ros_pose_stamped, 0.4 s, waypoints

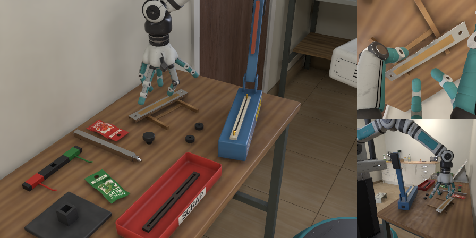R 609 392 85, 0 0 -100, 99 10 0, 54, tips 0 -35 147, 113 -37 129, 21 29 147, -20 28 147, -112 -36 129. Base. Camera -346 1079 731, 66 -52 -54, -63 -78 -3
pose: {position: {x: 0.6091, y: 0.3921, z: 0.0852}, orientation: {x: 0.670, y: 0.742, z: -0.001, w: 0.001}}
gripper: {position: 0.0538}
thumb: {thumb_x: 0.0000, thumb_y: -0.0348, thumb_z: 0.1466}
index: {index_x: 0.1132, index_y: -0.0365, index_z: 0.1288}
middle: {middle_x: 0.0207, middle_y: 0.0286, middle_z: 0.1466}
ring: {ring_x: -0.0204, ring_y: 0.0279, ring_z: 0.1465}
little: {little_x: -0.1124, little_y: -0.0364, little_z: 0.1291}
base: {forward: 0.0000, left: 0.0000, turn_left: 0.000}

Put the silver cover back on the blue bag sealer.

pose: {position: {x: 0.6123, y: 0.3923, z: 0.0789}, orientation: {x: 0.670, y: 0.742, z: -0.001, w: 0.002}}
gripper: {position: 0.0539}
thumb: {thumb_x: 0.0000, thumb_y: -0.0342, thumb_z: 0.1464}
index: {index_x: 0.1135, index_y: -0.0371, index_z: 0.1285}
middle: {middle_x: 0.0206, middle_y: 0.0288, middle_z: 0.1466}
ring: {ring_x: -0.0197, ring_y: 0.0272, ring_z: 0.1464}
little: {little_x: -0.1114, little_y: -0.0366, little_z: 0.1301}
base: {forward: -0.0004, left: -0.0002, turn_left: 0.000}
